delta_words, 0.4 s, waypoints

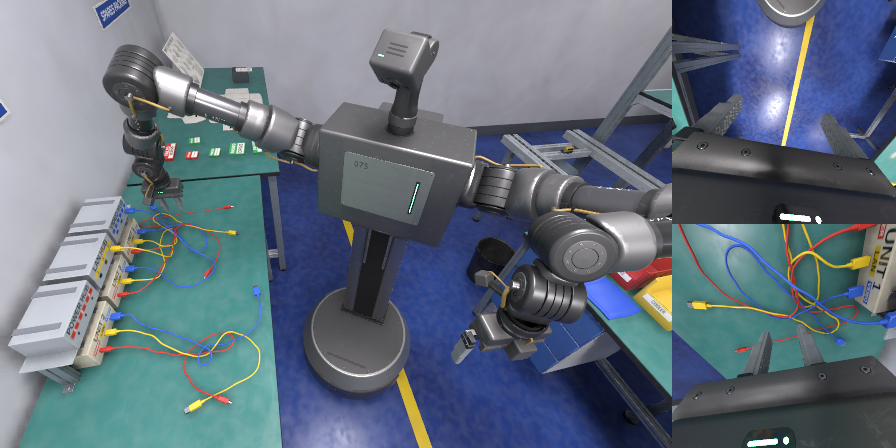R -536 743 795, -4 99 17, -98 0 -21, 36. L 320 571 236, 0 100 0, 99 0 15, 110. Camera 883, 4 71 71, 100 -5 0

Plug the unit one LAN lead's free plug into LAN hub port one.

R right 54 down 24 away 4 tipaway 1 cw 33 L right 0 tipaway 0
